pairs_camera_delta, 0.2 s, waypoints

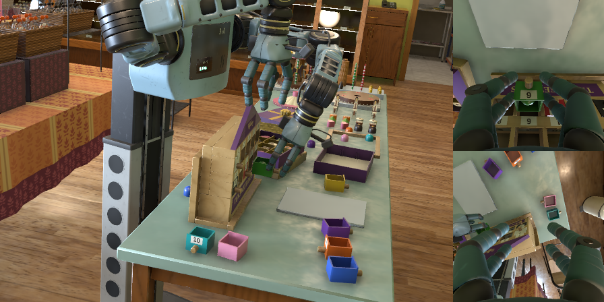R 82 -108 1184, -9 94 32, -58 21 -79, 54, tips 19 -35 131, 19 35 131, -19 35 131, -19 -35 131. L 133 36 1457, -42 82 38, -26 30 -92, 30, tips 19 23 131, 19 -23 131, -19 -27 132, -19 28 132. Base. Camera 582, 9 -94 -32

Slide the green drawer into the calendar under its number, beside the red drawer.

R: position x=+0 y=+0 z=+0 rotation rx=+0.0 ry=+0.0 rz=+0.1 grip=-1 thumb thumb_x=+0 thumb_y=+0 thumb_z=+0 index index_x=+0 index_y=+0 index_z=+0 middle middle_x=+0 middle_y=+0 middle_z=+0 ring ring_x=+0 ring_y=+0 ring_z=+0 | L: position x=+3 y=+3 z=-1 rotation rx=+3.1 ry=-1.7 rz=+7.5 grip=-1 thumb thumb_x=+0 thumb_y=+0 thumb_z=+0 index index_x=+0 index_y=+0 index_z=+0 middle middle_x=+0 middle_y=+38 middle_z=-17 ring ring_x=+0 ring_y=-40 ring_z=-18 | base forward=+0 left=+0 turn_left=+0.0
